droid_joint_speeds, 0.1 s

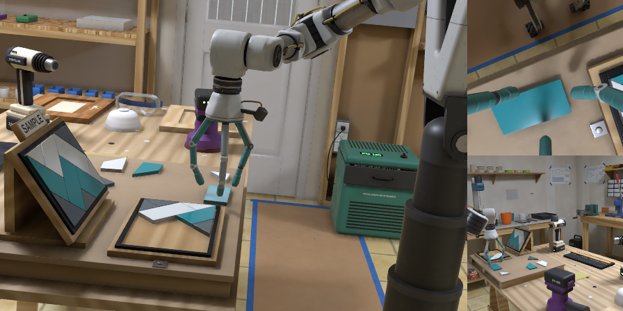R joints 43 52 -72 127 55 -91 36, 416 -188 83, 0 0 -100, 83 56 0, 70, tips 0 -42 199, 36 21 200, -36 21 200. Torso joints 487. Base. Camera 450 1139 534, -4 -96 -28, -100 2 9

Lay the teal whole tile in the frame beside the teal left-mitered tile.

[0.00, 0.00, 0.00, 0.00, 0.00, 0.00, 0.00, 0.60, 0.000, 0.000, 0.000, 0.000, 0.000, 0.000, 0.000, 0.000, 0.000, 0.000, 0.000, 0.000, 0.00]
